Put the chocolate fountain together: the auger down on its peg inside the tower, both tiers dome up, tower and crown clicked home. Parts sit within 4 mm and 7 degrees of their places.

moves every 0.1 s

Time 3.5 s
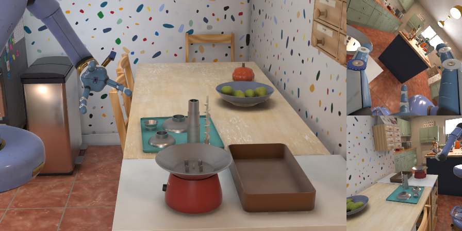C520 R448601594533507406409476466142t500418647i571541647m429541647e390532620

hold
R500499500t500506500i495497500m505497500
Rt500512500i490494500m510494500
R500499500t500511500i490494500m510494500
Rt500509499i491495499m509495499
Rt500506500i491495500m509495500
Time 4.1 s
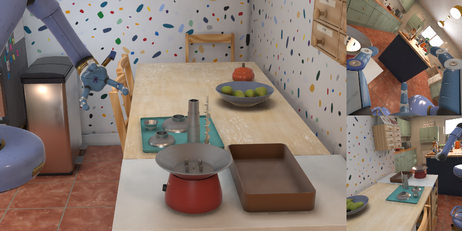C520 R448600594533507406409476466120t500431647i559534647m441534647e389532620

Rt500505500i490495500m510495500
Rt500506500i490494500m510494500
Rt500507500i490494500m510494500
R500498499t500508500i490494500m510494500
R500494499t500508500i490494500m510494500e500494500
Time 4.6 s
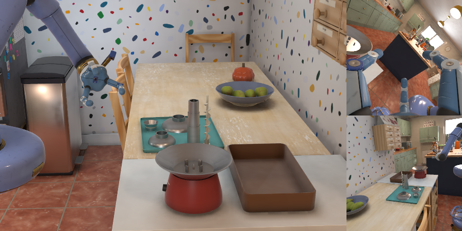C520 R448600594533507406409476466090t500442647i544525647m456525647e389532620

R500486500t500508500i496498500m504498500e500486500
R500479500t500508500i496497500m504497500e500480500
R500475500t500508500m503498500e499477498
R500474500t500501500e499477498
R500478500t500509499i485492497m514492497e499479499
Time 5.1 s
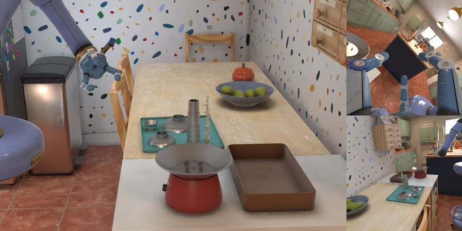C520 R448589594533507406409476466072t500453647i537521647m463521647e389521619

R500484500t500503500i499500500m501500500e501482502
R500492500t500503500i498500500m501499500e502489504
Rt500501500i506504501m494504501
Rt500501500
Rm497502500
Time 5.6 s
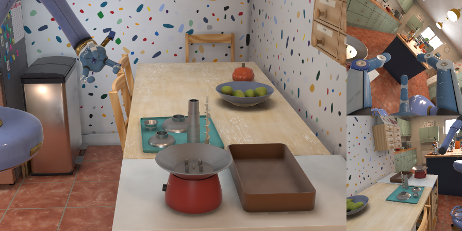C520 R448585594533507406409476466066t500458646i535520647m465520647e389516620

hold
Ri501500500
B504505505
B512514514
B520525525
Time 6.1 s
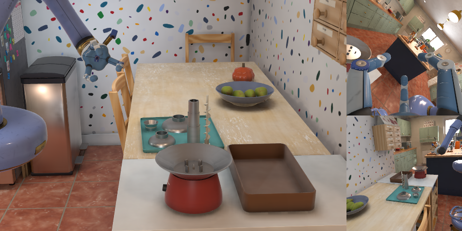C520 R450584598535507407410476464068t500458647i536521647m464521647e391516623

R502501501 B527535534
B533542540
B536547545
B537548547
B536547546
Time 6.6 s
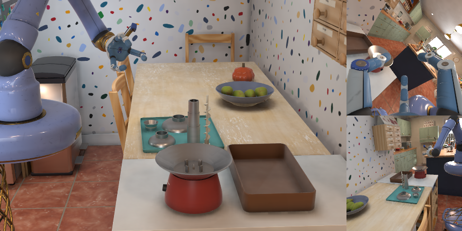C520 R469585636550507414417476450068t500458647i536521647m464521647e405516648

B533543542
B528536534
B521527526
B513516516
hold
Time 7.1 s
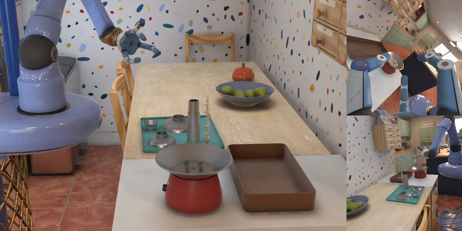C520 R477585660558507419422476442068t500458647i536521647m464521647e413516667

R499499498
hold
hold
hold
hold
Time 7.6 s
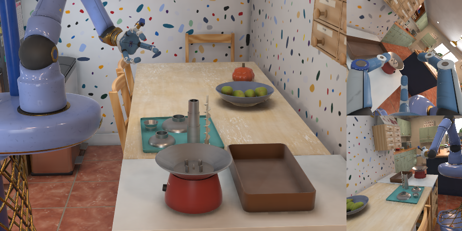C520 R477585659558507419422476442068t500458647i536521647m464521647e413516668

hold
hold
R500500499
R502502496504503499500
R505507490512508497500
R508513482521515495500
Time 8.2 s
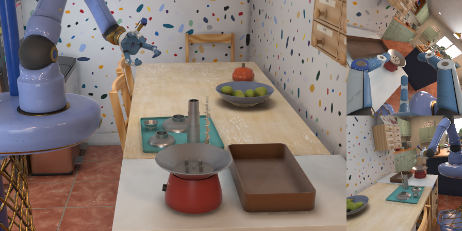C520 R478587656552515416417485446068t500458647i536521647m464521646e415515666

R510518476529522491500e522491482
R512522476537530486500e526488475
R515523478543539480500e527486468
R520521484547547475500e526485462
R529515491549555470500e522484457
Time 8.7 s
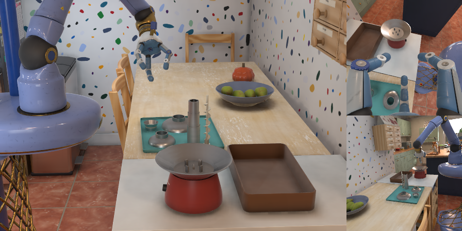C520 R485600646509568427409535522068t500458647i536521647m464521646e428509653

R539505496548562466500e517483453
R543499498545563465500e509483452
R539498498540559467500e499483455
R534495497535555470500e491484459
R531490495532552474500e486486464
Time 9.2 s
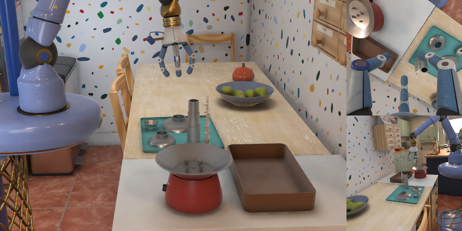C520 R506601647514598487509512599068t500458647i536521647m464521646e432501630

R529485492531549477500e483488470
R527482490529545480500e482489475
R523480488525538483500e484492480
R518482488520530487500e485494485
R513485490516522490500e488496490
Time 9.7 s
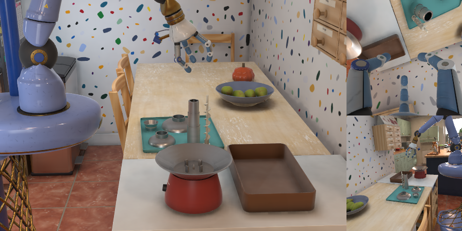C520 R520591641544589510567460562068t500458647i536521647m464521646e424496617

R508490494510514494500
R503496497504506497500
hold
R500500500500500500500
hold
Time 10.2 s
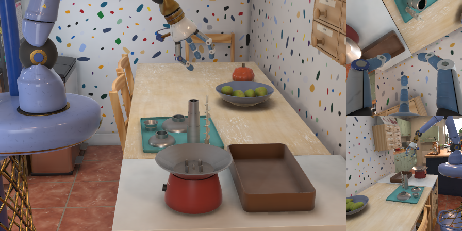C520 R521589640548587512571453553068t500458647i536521647m464521646e422496616

hold
R500502503499498500500
R500505507498494501500
R500510512496490502500
R500514516494486503500
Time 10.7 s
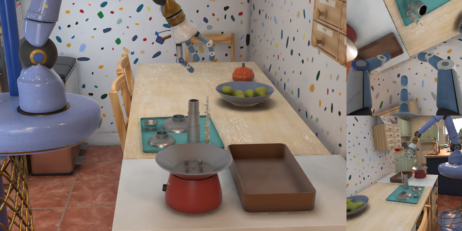C520 R521592644545588513566457562068t500458647i536521647m464521646e424496617

R500516520493484504500
R501517520492484504500
R501517520492483503500
R500517521493483503500
R500517521493483504500
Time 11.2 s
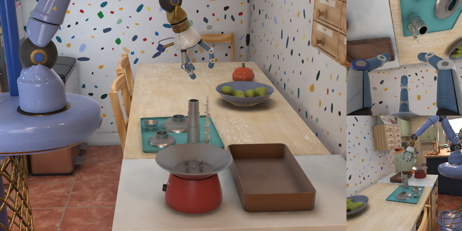C520 R521602655535593512545472585068t500458647i536521647m464521646e434500621

R500517520493483504500
R500517520494483504500
R500517520496482503500
R501517520496482503500
R501518520496482504500
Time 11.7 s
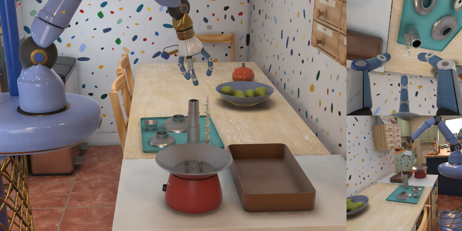C520 R521611665525596512519483597068t500458647i536521647m464521646e444507625

R501518521496482504500
R501518521496483503500
R500516519497484503500
R500513515497486503500
R500509509498491502500
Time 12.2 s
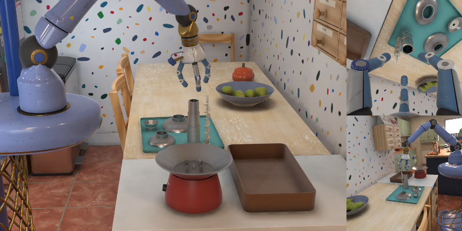C520 R521620676514598511487491599068t500458647i536521647m464521646e454515629

R500506506499495501500
R500504503
R500503501500499500500
R500502500
hold
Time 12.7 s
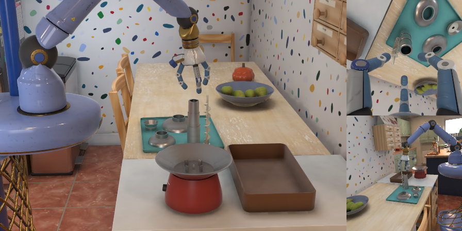C520 R521622677513599511484491598068t500458647i536521647m464521646e456517630

R500500500
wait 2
R496507499t500503500i497498500m503498500
R493516499t500505500i496498500m504497500
R495526500t500505500i495498500
R497531500t500505500i495498500m504498500
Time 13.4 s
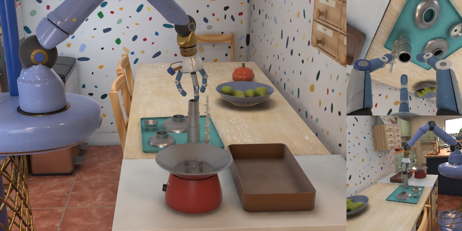C520 R519629677513599511484491598060t500462647i533519647m467519647e458519632

R499528500t500505500i495497500m504498500
R499520500t500505500i496497500m504498500
R500513500t500505500i496497500m504498500
R500509499t500505500i496497500m504498500
R500505499t500505500i495497500m504498500
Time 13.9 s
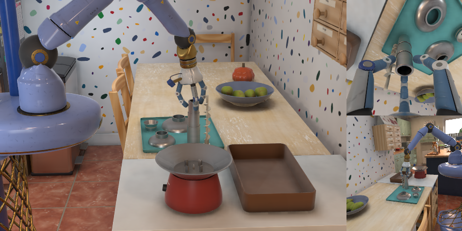C520 R519640677513599511484491598044t500471647i526515647m473516647e461524634

R500503500t500505500i495498500m504498500
Rt500505500i495498500m504498500
R500500500t500502500i499500500m504497500
Rt500499500m504497500
Rt500501500i499498500m500499500
Rt500514495i483490493m514492494
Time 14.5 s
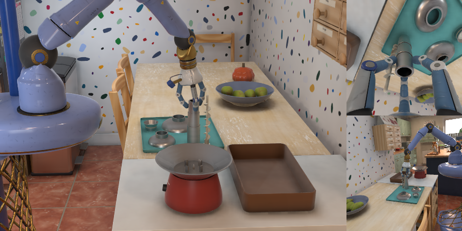C520 R519640677513599511484491598037t500474647i524514647m478513647e462524634

Rt500523489i472484484m524486486
Rt500524488i471483482m527485484
hold
Ri473482483
hold
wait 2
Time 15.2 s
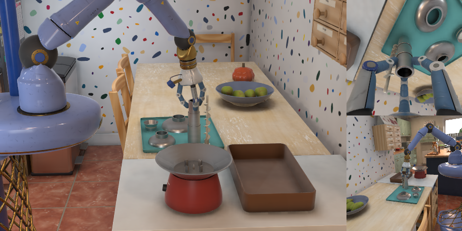C520 R519640677513599511484491598032t500477646i521514647m479512646e462524634

R500488500
R499474500
R498460497
R497452493t500523488i472480481m527485483
R492454481500502500500t500526486i468478477m531483480
